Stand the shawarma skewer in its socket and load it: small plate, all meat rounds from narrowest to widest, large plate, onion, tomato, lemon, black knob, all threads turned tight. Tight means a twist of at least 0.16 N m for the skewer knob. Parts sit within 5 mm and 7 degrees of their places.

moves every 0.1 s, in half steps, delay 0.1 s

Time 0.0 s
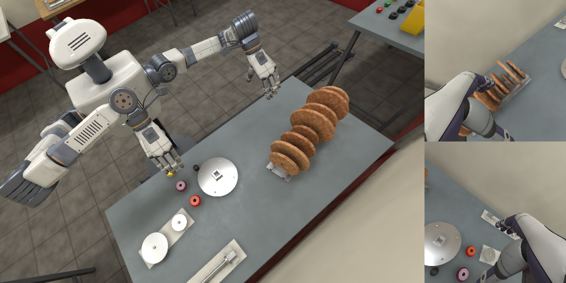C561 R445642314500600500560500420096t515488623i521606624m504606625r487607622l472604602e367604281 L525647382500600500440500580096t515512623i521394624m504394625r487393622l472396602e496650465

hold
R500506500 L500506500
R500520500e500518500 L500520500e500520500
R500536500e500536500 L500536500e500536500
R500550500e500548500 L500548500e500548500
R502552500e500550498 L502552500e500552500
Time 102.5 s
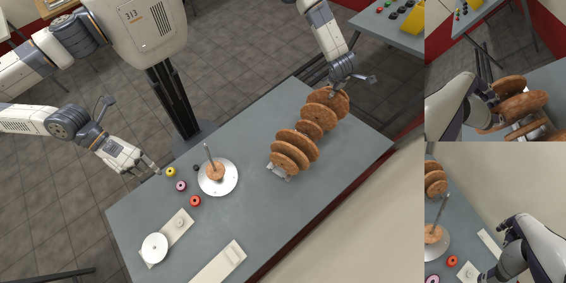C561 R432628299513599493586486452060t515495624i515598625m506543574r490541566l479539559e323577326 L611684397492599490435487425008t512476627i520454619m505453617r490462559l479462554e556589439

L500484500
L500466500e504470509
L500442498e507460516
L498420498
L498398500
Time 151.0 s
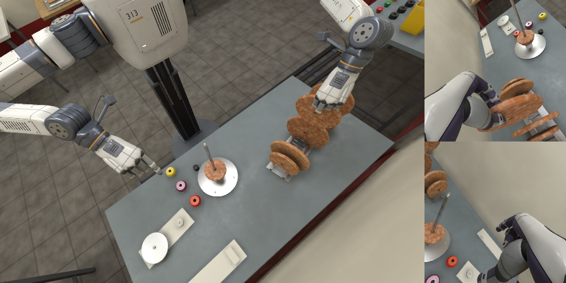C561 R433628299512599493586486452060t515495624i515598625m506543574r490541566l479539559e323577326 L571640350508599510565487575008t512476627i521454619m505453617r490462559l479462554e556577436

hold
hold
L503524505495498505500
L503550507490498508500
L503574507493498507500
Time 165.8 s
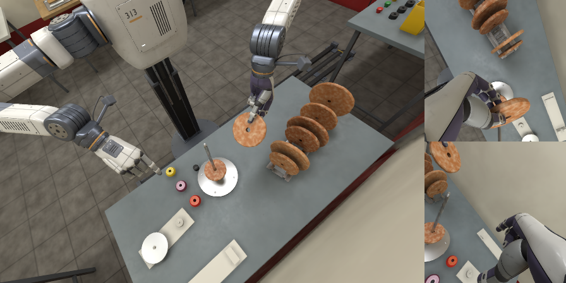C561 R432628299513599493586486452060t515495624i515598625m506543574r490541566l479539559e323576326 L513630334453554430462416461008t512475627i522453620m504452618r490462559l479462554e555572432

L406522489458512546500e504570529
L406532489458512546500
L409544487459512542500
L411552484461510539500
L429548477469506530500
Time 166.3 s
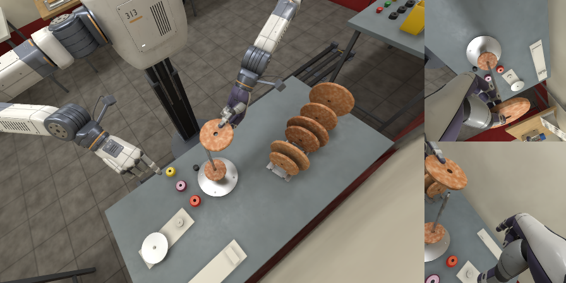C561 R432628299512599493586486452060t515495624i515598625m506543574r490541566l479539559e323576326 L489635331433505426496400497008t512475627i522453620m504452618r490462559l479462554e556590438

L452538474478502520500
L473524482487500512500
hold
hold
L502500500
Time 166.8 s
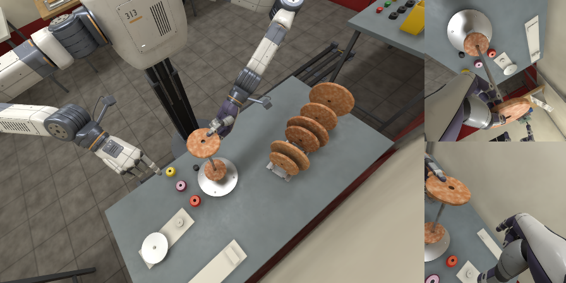C561 R432628299512599493586486452060t515495624i515598625m506543574r490541566l479539559e323576326 L480640327432486428509401510008t512475627i522453620m504452618r490462559l479462554e552604435

hold
hold
L498500500500500498500
L500498500503500496500
L500498500503500495500
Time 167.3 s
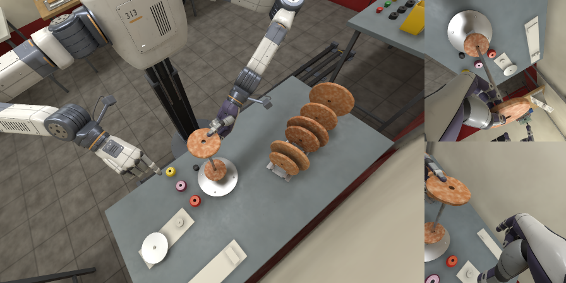C561 R432628299512599493586486452060t515495624i515598625m506543574r490541566l479539559e323576326 L480641326432487428508401509008t512475627i522453620m504452618r490462559l479462554e552604435

L502498502504500493500
L500498502504500493500
L502500500504500493500
L500504500503500495500
L500506500
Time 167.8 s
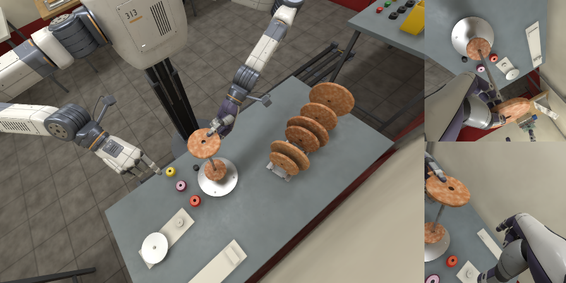C561 R432628299512599493586486452060t515495624i515598625m506543574r490541566l479539559e323576326 L480641327431494427502400506008t512475627i522453620m504452618r490462559l479462554e552601433

L500510500
L500512500e500498498
L500512500
L498510500
L498512502
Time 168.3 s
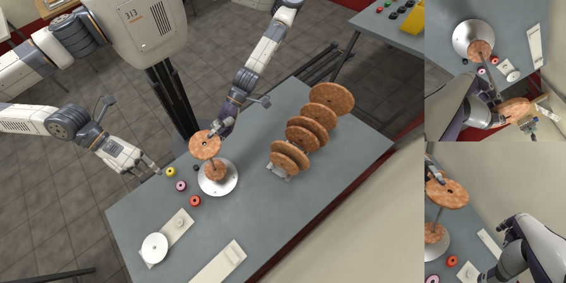C561 R432628299512599493586486452060t515495624i515598625m506543574r490541566l479539559e323576326 L481644327432495427502400506008t512475627i522453620m504452618r490462559l479462554e552601432

L500510500
L500512500
L500510500
hold
hold
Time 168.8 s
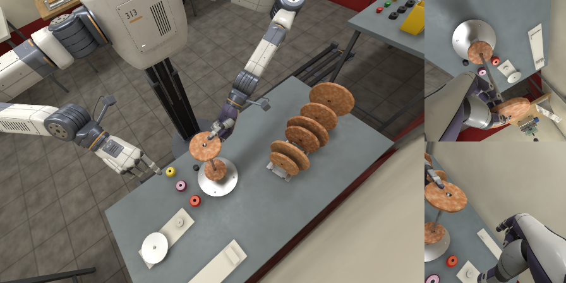C561 R432628299512599493586486452060t515495624i515598625m506543574r490541566l479539559e323576326 L480646327431495427502400506008t512475627i522453620m504452618r490462559l479462554e552602432

hold
L500526500
L500556500
L500586502
L502602500
L500614500
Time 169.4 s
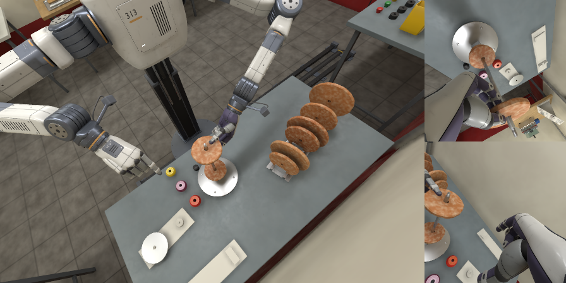C561 R432628299512599493586486452060t515495624i515598625m506543574r490541566l479539559e323576326 L480656327431495427502400506008t512475627i522453620m504452618r490462559l479462554e550608432

L502614500
L500606500
L502598502
L500576502
L500550500
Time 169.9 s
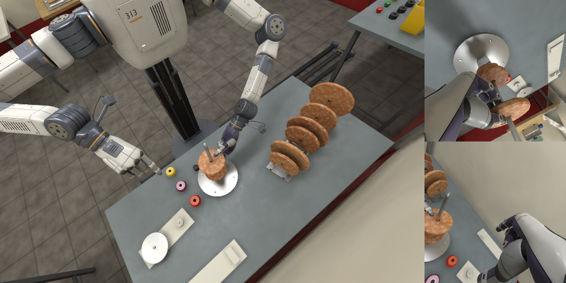C561 R432628299512599493586486452060t515495624i515598625m506543574r490541566l479539559e323576326 L480684327431495427502400506008t512475627i522453620m504452618r490462559l479462554e539627433

L500526500
hold
hold
hold
hold
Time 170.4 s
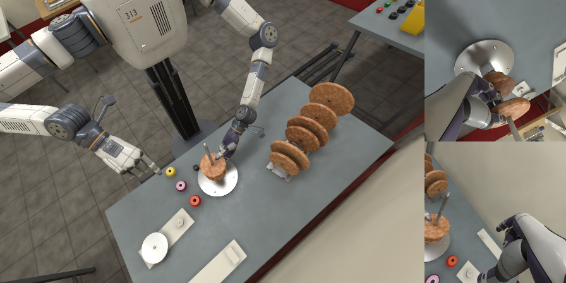C561 R432628299512599493586486452060t515495624i515598625m506543574r490541566l479539559e323576326 L480691327431495427502400506008t512475627i522453620m504452618r490462559l479462554e535632434

Lt500505499i498503500m500499503
Lt503523497i498504500m501500504
Lt507523498i498507499
Lt510519497i499505499m501500502
Lt501508498i499502500m500500499
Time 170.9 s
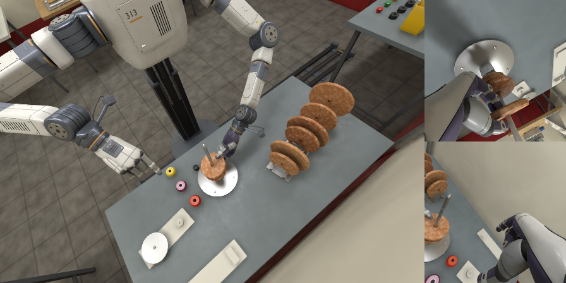C561 R432628299512599493586486452060t515495624i515598625m506543574r490541566l479539559e323576326 L481691327432495427502400506024t516492626i520455621m505452622r490462559l479462554e535632434

Lt495504499i501499501
Lt493502500i502496501m499500498
Lt496500500i502494501
Li503492501
Li503494500
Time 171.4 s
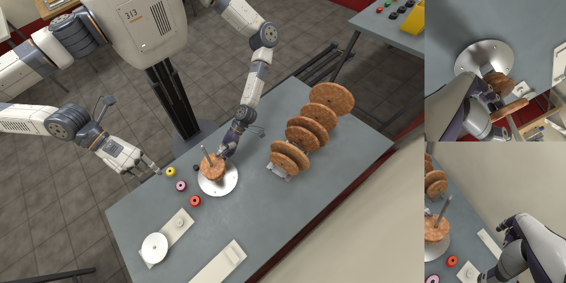C561 R432628299512599493586486452060t515495624i515598625m506543574r490541566l479539559e323576326 L481691327432495427502400506034t514501624i521452622m504452620r490462559l479462554e535632434

Li501500499
Li498505499
Lm501501499
L504504503m501502499
L510512510i500503499
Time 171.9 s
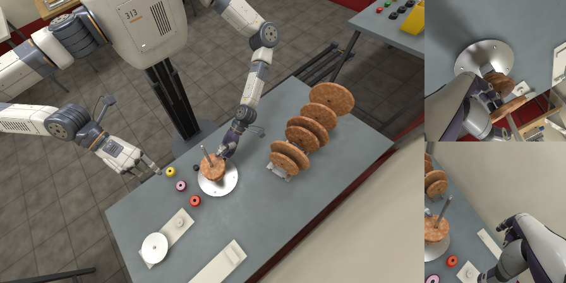C561 R432628299512599493586486452060t515495624i515598625m506543574r490541566l479539559e323576326 L481691327432495427502400506034t513500624i521451622m504452620r490462559l479462554e535632434

L517518518i500503499
L522516523i500501499m499500500
L525510528i499501500m499499501
L530502533
L546494546504498493500
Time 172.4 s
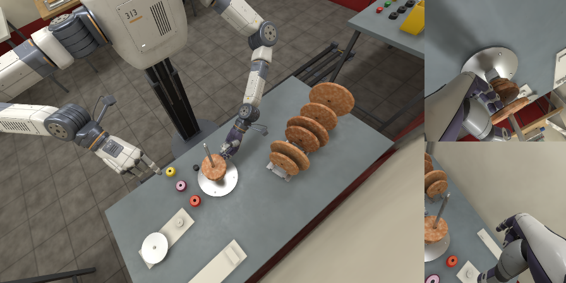C561 R432628299513599493586486452060t515495624i515598625m506543574r490541566l479539559e323576326 L485694331431495427502400506032t513500624i521453621m504453620r490462559l479462554e535634439

L567484561514496482500t500493501
L589480572522494472500t501490501i501499500
L599480574525494468500t501489500
L605478575526492464500t501492500
L606478571528492465500e536420542
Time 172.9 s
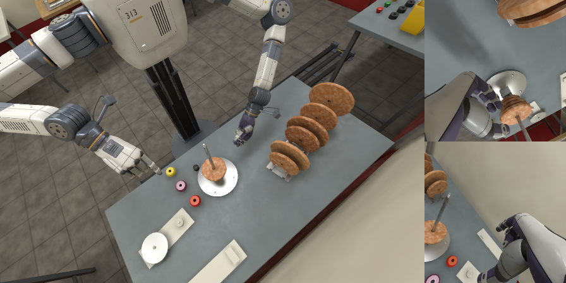C561 R432628299513599493586486452060t515495624i515598625m506543574r490541566l479539559e323576326 L504692347435516425484402493023t514491625i521453621m504452620r490462559l479462554e548616449

L609478567528490465500t501497500e526432544
L612478568528490465500
L609480565528492465500
L609478564528492465500
L612478562528490463500
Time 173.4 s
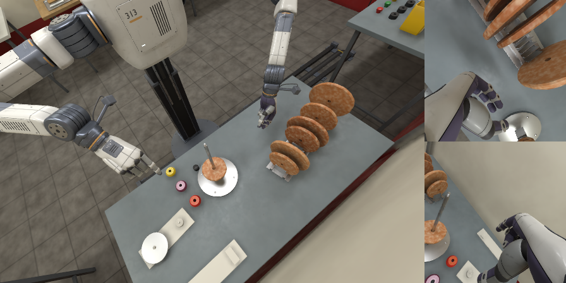C561 R432628299513599493586486452060t515495624i515598625m506543574r490541566l479539559e323576326 L532688365452551429457416468018t515486625i521452621m504452620r490462559l479462554e555600461

L610476562528490465500
L610476560528490465500e505466517
L610476560528490465500
L609476557530490463500
L611478558530488463500
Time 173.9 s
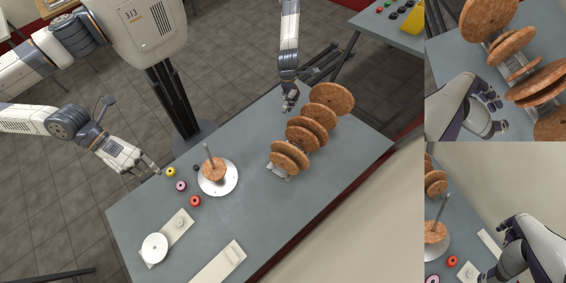C561 R432628299513599493586486452060t515495624i515598625m506543574r490541566l479539559e323576326 L562682381479578441438443446018t515486625i521452621m504452620r490462559l479462554e556591467

L607480555530488463500
L608484553530488463500
L594492540525490468500
L572508525519494477500
L544516513511496486500
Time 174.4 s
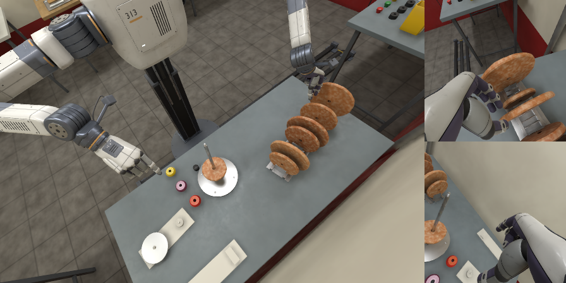C561 R432628299513599493586486452060t515495624i515598625m506543574r490541566l479539559e323576326 L591678395510592463432479430018t515486625i521452621m504452620r490462559l479462554e556589467

L518512504506498493500
hold
hold
hold
L503518495
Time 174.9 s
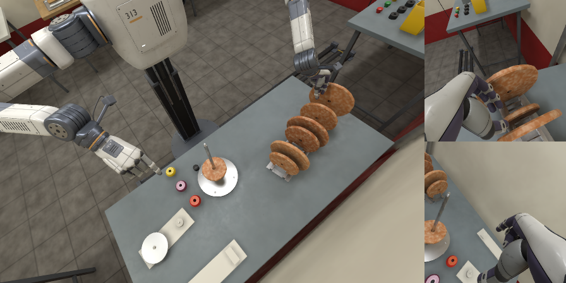C561 R432628299512599493586486452060t515495624i515598625m506543574r490541566l479539559e323576326 L597681397517593468432488428018t515486625i521452621m504452620r490462559l479462554e557591463

L508536489e502510472
L513552486
L517558485
L515556489
L512544490
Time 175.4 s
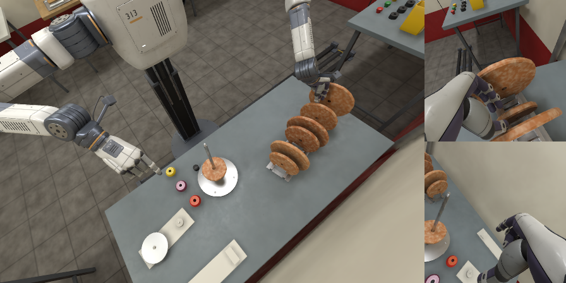C561 R432628299512599493586486452060t515495624i515598625m506543574r490541566l479539559e323577326 L599690395517593468432488428018t515486625i521452621m504452620r490462559l479462554e556595457

L510534492
L508530491
L507530493
L507528493
L505518497
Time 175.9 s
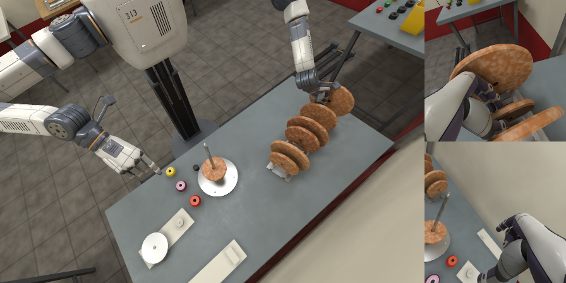C561 R432628299512599493586486452060t515495624i515598625m506543574r490541566l479539559e323577326 L602700392517593468432488428018t515486625i521452621m504452620r490462559l479462554e555601450

hold
hold
hold
Lt500479500i499507495m501510491
Lt499479500i499509494
